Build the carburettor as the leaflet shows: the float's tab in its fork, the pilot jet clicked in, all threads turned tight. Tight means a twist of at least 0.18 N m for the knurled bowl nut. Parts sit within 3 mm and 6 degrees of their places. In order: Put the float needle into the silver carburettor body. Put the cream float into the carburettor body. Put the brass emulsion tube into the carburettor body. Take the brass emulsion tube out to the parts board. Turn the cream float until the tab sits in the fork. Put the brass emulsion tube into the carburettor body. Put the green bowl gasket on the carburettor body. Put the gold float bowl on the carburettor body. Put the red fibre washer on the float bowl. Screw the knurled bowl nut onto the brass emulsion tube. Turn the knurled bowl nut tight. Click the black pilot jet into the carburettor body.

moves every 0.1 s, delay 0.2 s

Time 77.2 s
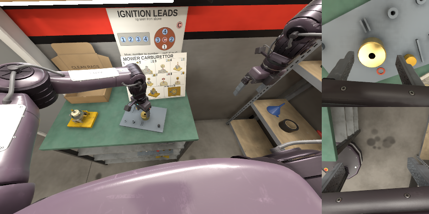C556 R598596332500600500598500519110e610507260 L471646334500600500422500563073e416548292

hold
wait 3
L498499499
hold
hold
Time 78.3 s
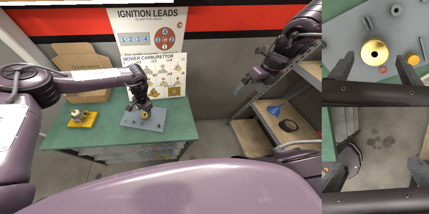C556 R598596332500600500598500519110e610507260 L472646335500600500422500563073e418549292

L500512499
L499511498
L499509498
L499504499
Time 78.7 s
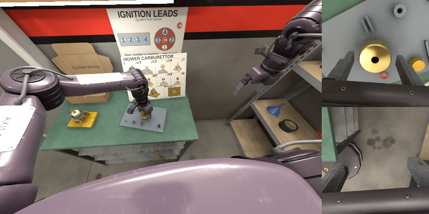C556 R598597332500600500598500519110e610508260 L472653334500600500422500563073e419551292

L499501499
hold
L499499498500500500460
L499499498500500500460
L499499499500500500460
hold
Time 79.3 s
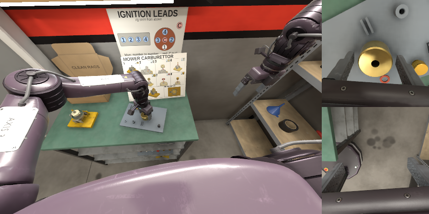C556 R598597332500600500598500519110e610508260 L472654334500600500422500563073e419553293

L499500499500500500460
L499500499500500500460
L499500498500500500490
L499500498500500500490
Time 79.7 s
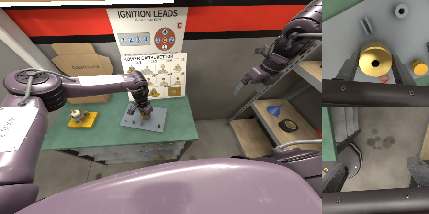C556 R598597332500600500598500519110e610508260 L472654334500600500422500563055e419553293

L499500499500500500490
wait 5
L499490498
L498478498
L495467499
L489462498e491473495
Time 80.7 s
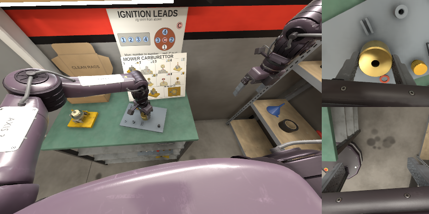C556 R598597332500600500598500519110e610508260 L472653334500600500422500563055e419552292

L473468497500499500500e482470490
L458478496500498500500e472479485
L449485497e467489482
L447489497500499500500e469492481
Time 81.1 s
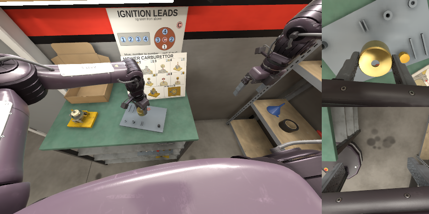C556 R598596332500600500598500519110e609507259 L466638334500600500422499562055e412541289

L447490496500498500500e470493479
L448490495e473495479
L448489496500499500500e477493479
L447489496500498500500
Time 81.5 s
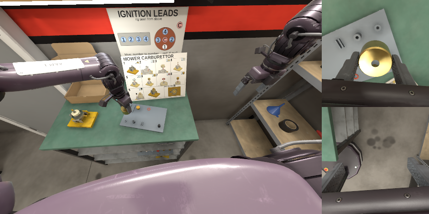C556 R598596332500600500598500519110e610507260 L444633333500600500420500560055e398537280

L446490496
L446490496
L447490496500498500500
L448490496
